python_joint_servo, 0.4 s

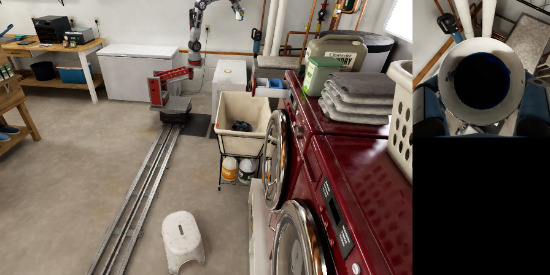R joints -34 5 77 0 61 90, 788 337 1364, 50 34 -80, 56 -83 0, 88, tips 19 -52 147, 18 52 147, -18 51 147, -18 -50 146. Torso joints 374. Base. Camera 821 -2861 1785, -11 81 -58, 99 14 1
arm.servo_j([-0.601, 0.094, 1.337, -0.005, 1.065, 1.579])
arm.gripper.move(0.088)
arm.move_thumb(0.019, -0.052, 0.147)
arm.move_index(0.018, 0.052, 0.147)
arm.move_middle(-0.018, 0.051, 0.147)
arm.move_ring(-0.018, -0.050, 0.146)
torso.move(0.374)
base.move(0.000, 0.000, 0.000)

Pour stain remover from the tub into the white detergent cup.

arm.servo_j([-0.600, 0.092, 1.335, -0.004, 1.068, 1.578])
arm.gripper.move(0.073)
arm.move_thumb(0.019, -0.019, 0.143)
arm.move_index(0.018, -0.001, 0.134)
arm.move_middle(-0.018, -0.002, 0.134)
arm.move_ring(-0.018, 0.002, 0.133)
base.move(0.000, -0.058, -0.018)
